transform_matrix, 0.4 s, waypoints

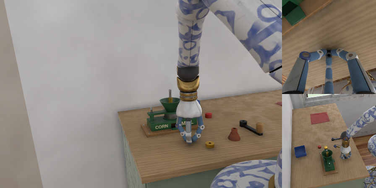R 465 76 15, 0 -1 -100, -84 -54 0, 13, tips 0 -15 146, 12 7 145, -12 7 145. Base. Camera -213 364 369, 96 -17 -23, -19 -98 -8
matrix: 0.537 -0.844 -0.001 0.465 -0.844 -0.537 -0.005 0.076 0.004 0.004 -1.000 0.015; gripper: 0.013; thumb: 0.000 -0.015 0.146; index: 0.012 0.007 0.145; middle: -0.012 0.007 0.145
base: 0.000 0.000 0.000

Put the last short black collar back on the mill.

matrix: 0.827 -0.562 0.001 0.508 -0.562 -0.827 -0.004 0.103 0.003 0.003 -1.000 0.115; gripper: 0.000; thumb: 0.000 -0.008 0.143; index: 0.003 0.002 0.140; middle: -0.004 0.002 0.140
